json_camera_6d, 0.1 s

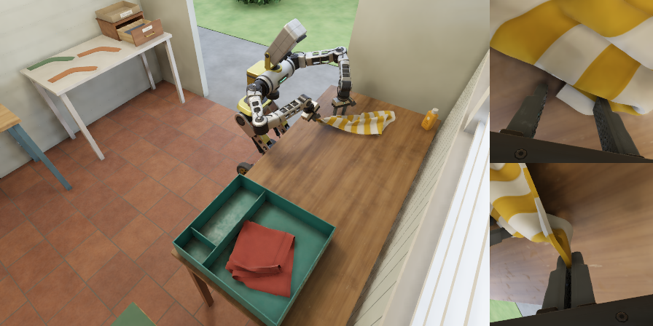R 427 -268 1715, 48 35 81, -60 80 0, 3. L 604 -313 1809, 5 67 74, -95 25 -17, 52. Base. Camera 1180, -5 -67 -74
{"right": {"position": [0.427, -0.268, 1.715], "rotation": [0.643, 0.485, -0.593, -0.600, 0.800, 0.004], "gripper": 0.003}, "left": {"position": [0.604, -0.313, 1.809], "rotation": [0.300, 0.698, -0.650, -0.953, 0.255, -0.166], "gripper": 0.052}, "base": [0.000, 0.000, 0.000]}

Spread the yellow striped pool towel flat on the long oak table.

{"right": {"position": [0.428, -0.268, 1.715], "rotation": [0.641, 0.487, -0.593, -0.601, 0.799, 0.006], "gripper": 0.000}, "left": {"position": [0.605, -0.311, 1.812], "rotation": [0.300, 0.700, -0.648, -0.953, 0.247, -0.175], "gripper": 0.052}, "base": [0.000, 0.000, 0.000]}
